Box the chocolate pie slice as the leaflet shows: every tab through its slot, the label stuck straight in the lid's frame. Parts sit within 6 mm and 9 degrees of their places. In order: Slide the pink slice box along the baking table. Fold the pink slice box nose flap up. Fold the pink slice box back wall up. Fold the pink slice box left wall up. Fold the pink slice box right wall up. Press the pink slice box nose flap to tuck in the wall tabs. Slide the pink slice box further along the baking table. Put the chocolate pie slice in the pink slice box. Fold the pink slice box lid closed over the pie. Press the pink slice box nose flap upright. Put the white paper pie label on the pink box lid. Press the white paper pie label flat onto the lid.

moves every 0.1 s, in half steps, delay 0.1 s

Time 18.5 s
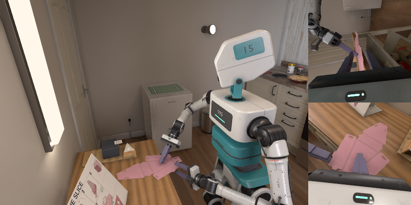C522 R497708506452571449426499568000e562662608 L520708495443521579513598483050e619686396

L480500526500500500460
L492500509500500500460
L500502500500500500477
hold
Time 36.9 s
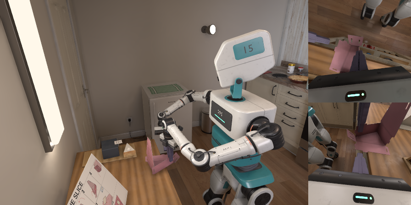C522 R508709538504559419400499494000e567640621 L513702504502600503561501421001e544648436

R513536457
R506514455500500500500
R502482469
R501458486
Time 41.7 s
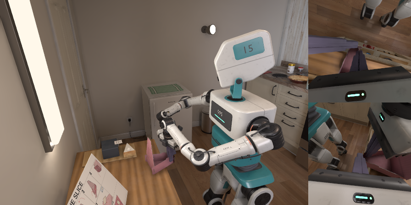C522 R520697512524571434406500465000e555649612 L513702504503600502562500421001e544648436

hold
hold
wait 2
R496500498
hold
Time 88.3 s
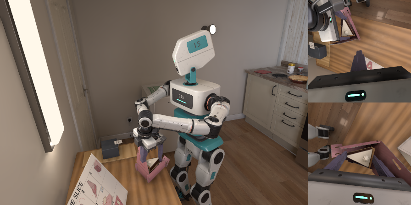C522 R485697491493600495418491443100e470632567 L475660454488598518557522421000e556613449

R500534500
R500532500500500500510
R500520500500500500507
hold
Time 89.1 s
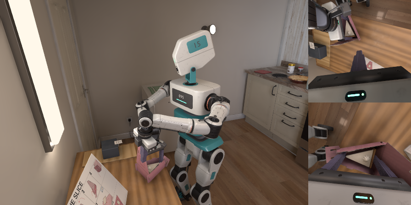C522 R485706491493600495419491443108e471637567 L476660455488598518557522421000e556613449

hold
R500496500497500503500
R501494501495500507500
R500492500494500508500
R500492500495500507500
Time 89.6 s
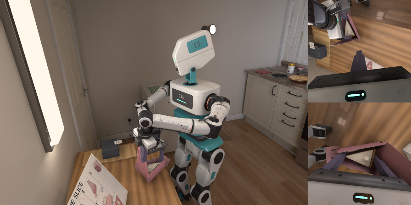C522 R485705491490599493419487443108e470636568 L476660455488598518557522421000e556613449

R500492500495500507500
R500490500494500508500
R500488500494500508500
R500490500495500507500
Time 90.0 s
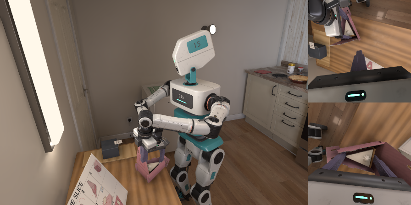C522 R485703491484598488420480444108e469636569 L476660455488598518557522421000e556613449

R500494500498500504500
R500494500
R500482500
R501468501503500497504
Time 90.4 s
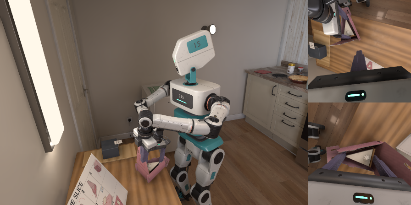C522 R485701491482597487420478444108e468635569 L476660455488598518557522421000e556613449

R504450502505500493500
R505436503506500489510e502476490
R505428503509500486500
R505432503509500486500
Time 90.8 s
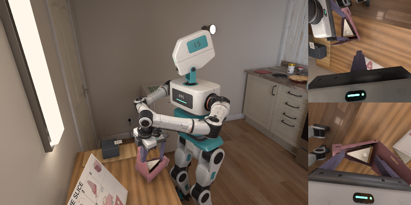C522 R486690492488599491419485443118e468630568 L476660455488598518557522421000e556613449

R504458502506500492500
R501486501
hold
hold
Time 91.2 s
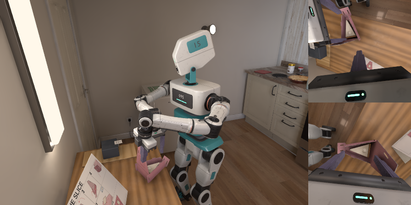C522 R486682492493600495419491443118e469626566 L476660455488598518557522421000e556613448

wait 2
R520502517485498498460 L485508532
R545502535469496495460 L469514565
R555502547459492493460 L458518585
R562504546455490492460 L456518589
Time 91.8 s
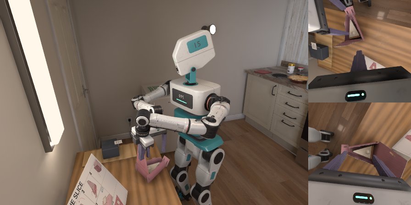C522 R492682497495598480420484443093e463629574 L471662464488598518557522421000e554613450

R567512542454490490460 L485514583
R567520539453488489460e481576602 L528506568
R565524534454486487460 L560508559
R562530531455484489460 L573518555
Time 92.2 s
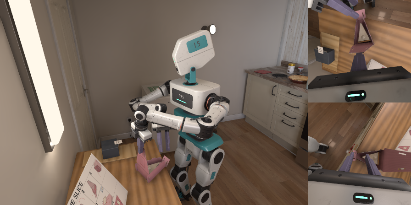C522 R506686506504584446423469445036e455642595 L471665481488598517557521420000e550615452

R548534521465486491472 L576534553
R531540510478492493500 L573550550
R516544500489496496500 L565564544
R503546495496498498500 L554572537e530524489
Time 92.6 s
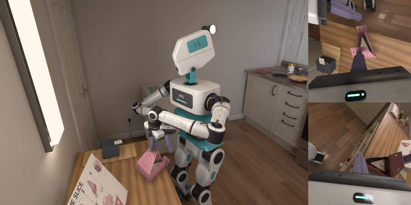C522 R515693510514569429425461447000e458657614 L487674492487598517557522421000e560619446

R498534494 L541574528e522528494
R499516499 L529572520e514530498
L516560512
L507540505500500500500
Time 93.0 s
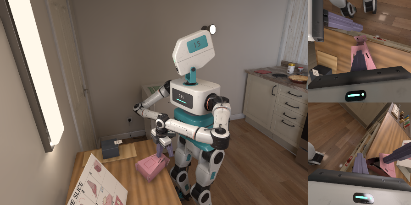C522 R515699509515568429425461447000e460661617 L495690498488598518557522421000e566626445

L501526501
L501522501
L501516501
hold
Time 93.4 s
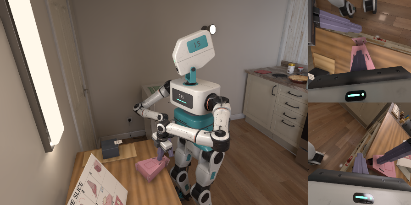C522 R515699509515569429425461447000e460661617 L496695499487598518557522421000e567629445

hold
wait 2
R484498488
R467496478
R462496475
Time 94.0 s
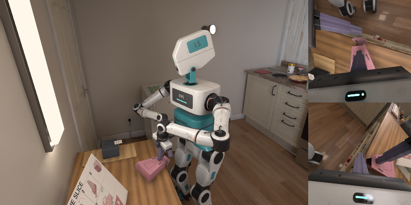C522 R513699507515569429425461447000e460660617 L496695499487598517557522421000e567629445

R466496480
R475496484
R482500489
R486502491
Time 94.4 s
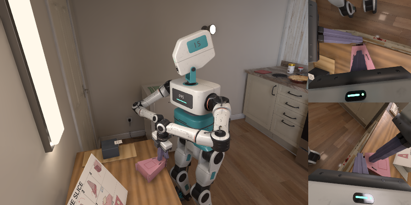C522 R507698504515569429425461447000e458657616 L496695499487598517557522421000e567629445

R488502492
R492502494
R495502497
hold
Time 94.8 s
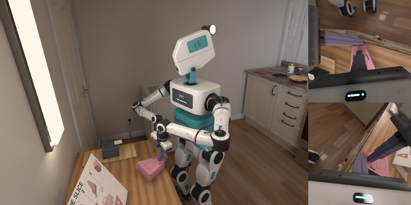C522 R506698503515569429425461446000e458656615 L496695499487598517557522421000e567629445

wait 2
R496502498
R497502500
R500502500
hold
R501502501
R503502503
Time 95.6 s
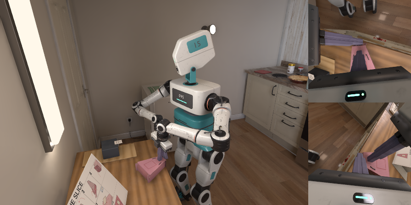C522 R506698503515569429425461447000e458656615 L496695499487598517557522421000e567629445

R503502503
R504500502500498500500
R504500502
hold
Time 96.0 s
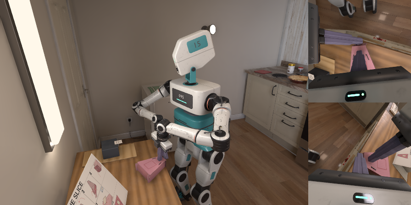C522 R506698503515569429425461446000e458657616 L496695499487598518557522421000e567629445

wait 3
L500502500
L500498500
L500492500500498500500
L500484500
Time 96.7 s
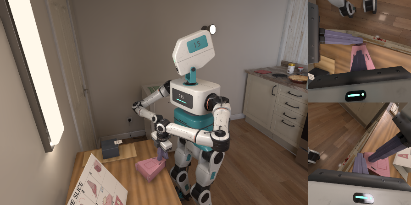C522 R506698503515569429425461446000e458657616 L496695499487598518557522421000e567629445

L500474500
L500470500
L500480500
hold
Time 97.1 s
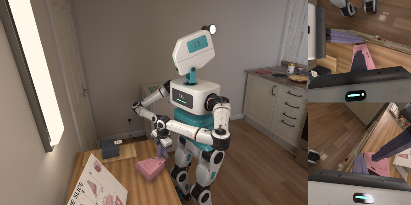C522 R507698503515569429425461446000e458657616 L496689499487598517557522421000e567627445

hold
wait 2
R501482531499500501510e490484525 L478486472495500510500
R496464562498498504518 L454470442489500521500
R469460568498490510500 L445462431486500523500
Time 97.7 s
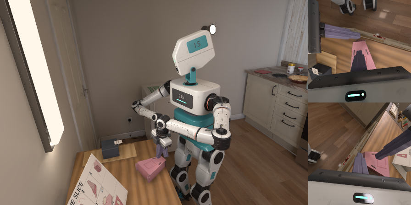C522 R506696508515568428426460446000e457655618 L492687494482597515556523421000e567626444

R441468560495482515525 L445464431486500523500
R424474556493478519500 L446466430486500523500
R420476555493478519508 L450466435486500523500
R418476552493478519500 L470478460492500515500
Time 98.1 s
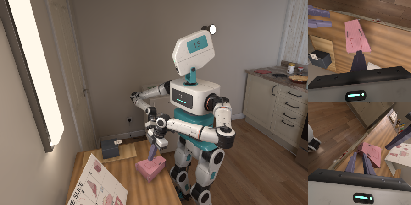C522 R493689521516567428439449439033e454643637 L481679479466594505552523418000e571623443

R415476551494478521507
R415476551493478522500
R418476552493478522508
R418478552493478522500
